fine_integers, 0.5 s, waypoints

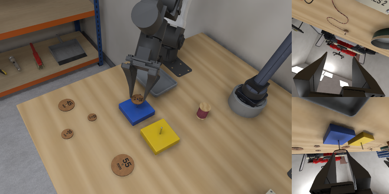R 292 -162 66, 58 43 -69, -61 80 0, 34. L 355 302 121, 86 -13 -49, 3 98 -20, 75. Camera 543 147 511, -44 -49 -75, -80 59 9
29220,-16181,6572,-7554,22336,3161,3396,35507,30237,12075,-877,20912,-2317,7500

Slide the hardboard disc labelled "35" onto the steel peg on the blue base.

29199,-16176,6216,-7601,22457,3116,3289,35508,30235,12078,-875,20912,-2317,7500
